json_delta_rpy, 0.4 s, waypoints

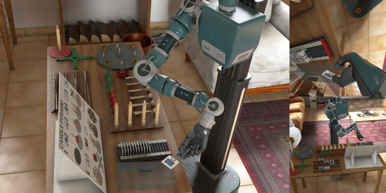R 380 185 67, 97 17 -18, -18 1 -98, 24, tips 15 27 124, 24 67 125, 7 67 125, -10 40 66, -21 39 60. Base. Camera 1134 878 1155, -48 -61 -63, -81 59 5

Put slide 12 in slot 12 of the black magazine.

{"arm": {"position": {"x": 7.7, "y": 1.0, "z": -2.6}, "grip": 0.19, "thumb": {"thumb_x": 0.0, "thumb_y": 4.0, "thumb_z": 0.0}, "index": {"index_x": 0.0, "index_y": -5.0, "index_z": 0.0}, "middle": {"middle_x": 0.0, "middle_y": -4.0, "middle_z": 0.0}, "ring": {"ring_x": -0.1, "ring_y": -0.5, "ring_z": -0.5}, "little": {"little_x": 0.3, "little_y": 0.7, "little_z": -0.4}}, "base": {"forward": 0.0, "left": -0.1, "turn_left": 0.0}}
